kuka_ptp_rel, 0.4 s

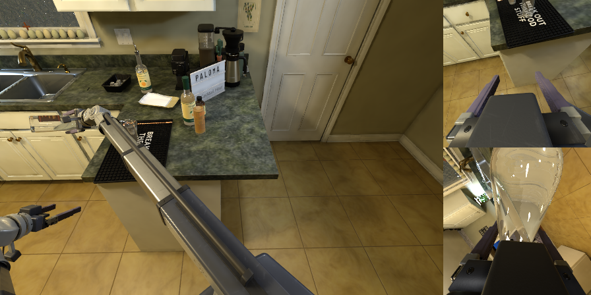R joints 4 207 193 51 -37 68, 1046 -130 162, 83 41 -38, -54 38 -76, 68. L joints 0 36 63 41 -63 -63, 660 36 93, 46 -58 -67, -79 -62 -1, 80. Torso joints 678. Camera 20 -60 721, 51 -53 -68, -72 -69 0

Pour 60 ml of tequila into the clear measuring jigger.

R: GRIP(58.5)
